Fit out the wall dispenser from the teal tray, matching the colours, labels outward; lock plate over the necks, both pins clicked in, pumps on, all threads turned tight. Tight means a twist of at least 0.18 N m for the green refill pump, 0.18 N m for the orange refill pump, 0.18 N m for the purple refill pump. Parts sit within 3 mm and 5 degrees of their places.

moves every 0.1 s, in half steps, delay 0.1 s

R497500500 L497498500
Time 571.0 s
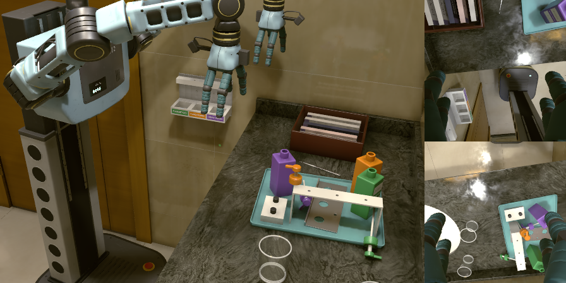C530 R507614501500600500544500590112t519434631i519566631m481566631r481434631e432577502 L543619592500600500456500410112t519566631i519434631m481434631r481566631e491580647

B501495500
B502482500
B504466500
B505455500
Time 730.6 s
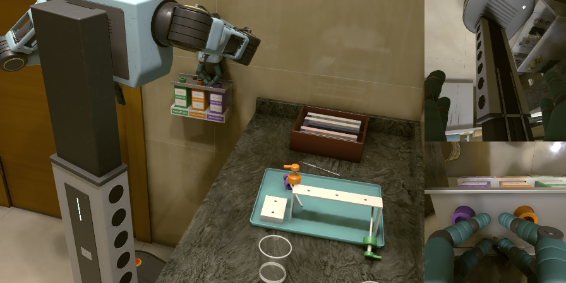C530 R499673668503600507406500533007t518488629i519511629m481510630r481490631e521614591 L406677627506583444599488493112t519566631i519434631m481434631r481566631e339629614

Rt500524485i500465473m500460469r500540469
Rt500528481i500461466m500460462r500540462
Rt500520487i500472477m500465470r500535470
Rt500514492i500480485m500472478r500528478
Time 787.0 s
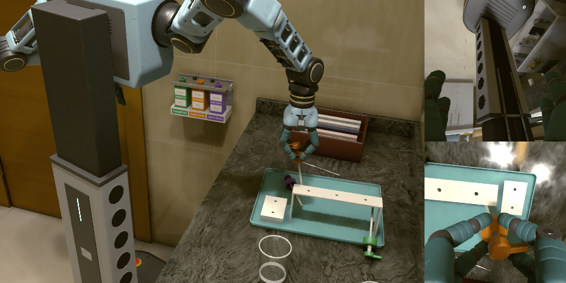C530 R554652510501600492401503515005t519489629i519510630m481509629r481488630e502547485 L406677626506583444599488493112t519566631i519434631m481434631r481566631e339629615

R505434588510472505500e494546470
R510458633513454505500t499506498i500484493m500489495r500516493e549542488
R510474666511442503500e589542504
R504486685508434503500e621548521
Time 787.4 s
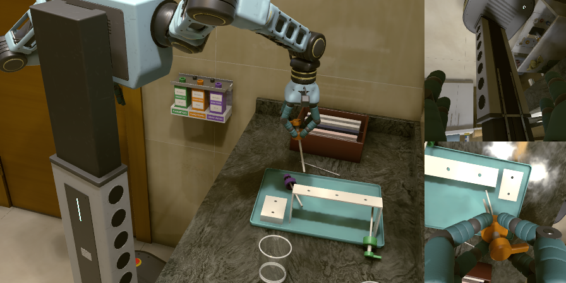C530 R555641527500600498400500496004t519490629i519510630m481508629r481488630e505553481 L406677626506583444599488493112t519566631i519434631m481434631r481566631e339629615

R493494692504430502500e642560540
R479496695501430499500e652578555
R467498693501430499500
R453498689503430500500
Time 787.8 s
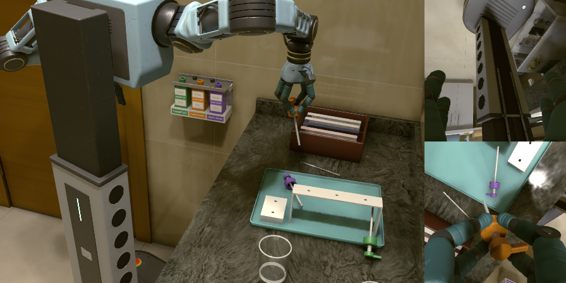C530 R554640556500600498408499460004t519489629i519510630m481508629r481488630e527564488 L406677626506583444599488493112t519566631i519434631m481434631r481566631e339629615

R443498688503432500500
R431496684504434502500
R426496681503436500500
R419494677503440500500e563660699
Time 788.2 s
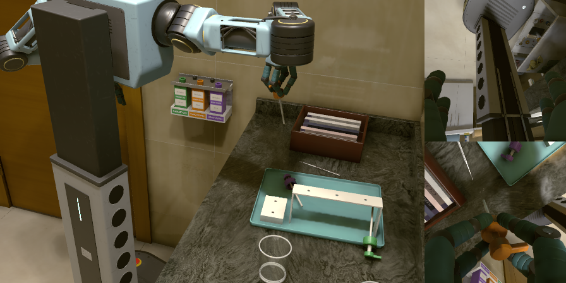C530 R545640584500600498428499430004t519489629i519510630m481508629r481488630e548590509 L407677626506583444599488493112t519566631i519434631m481434631r481566631e339629615

R412494675503440500500e540602707
R405492674503440500500e523542703
R399492671501440499500e509494700
R398492666503442497500e494466689
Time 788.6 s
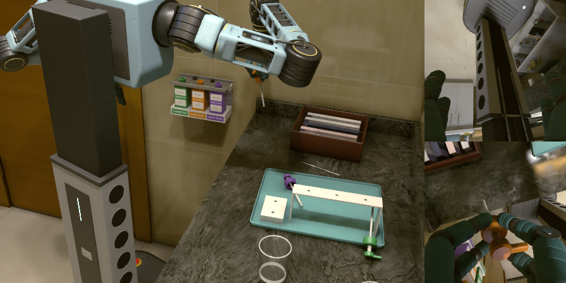C530 R532639611499600499454498411004t519489629i519510630m481508629r481488630e553603541 L406677627506583444599488493112t519566631i519434631m481434631r481566631e339629615

R397492662503444497500e474460683
R394492659503446497500
R391494656503446500500
R387494655503448500500i501485491m501490495r501516492
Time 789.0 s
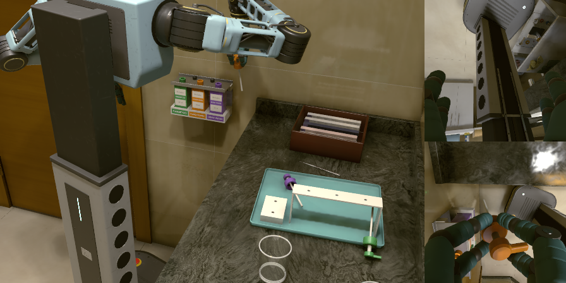C530 R518638633501600498478499402004t519489629i519510630m481508629r481488630e547598569 L406677627506583444599488493112t519566631i519434631m481434631r481566631e339629614

R383496653503448500500
R383498645503452500500
R387502631503456500500
R408518597504464502500
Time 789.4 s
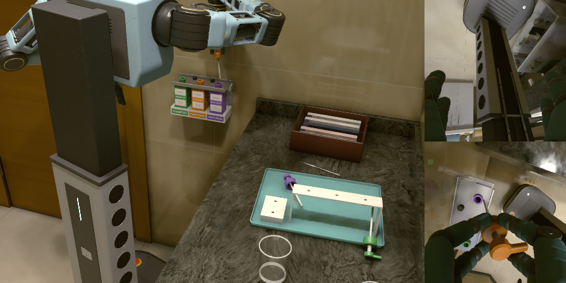C530 R500638657501600498505498400004t519489629i519510629m481508629r481488630e530594592 L406677627506583444599488493112t519566631i519434631m481434631r481566631e339629614

R434530564504474502500
R465530533
hold
hold
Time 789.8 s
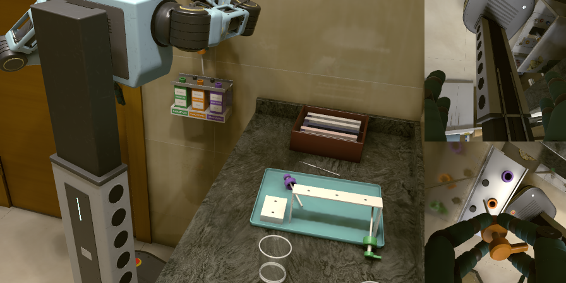C530 R490642668501600499519498402004t519489629i519509629m481508629r481488630e521594598 L406677627506583444599488493112t519566631i519434631m481434631r481566631e339629614

R500504500503500500500i501485493m501490496r501516492
hold
hold
hold
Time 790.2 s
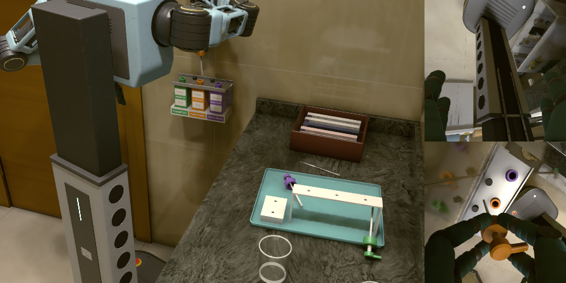C530 R489642668501600500519499402004t519490629i519510629m481509629r481488630e520594599 L406677627506583444599488493112t519566631i519434631m481434631r481566631e339629614

Ri501484492m501490495r501516492
R503498494
hold
R502498493
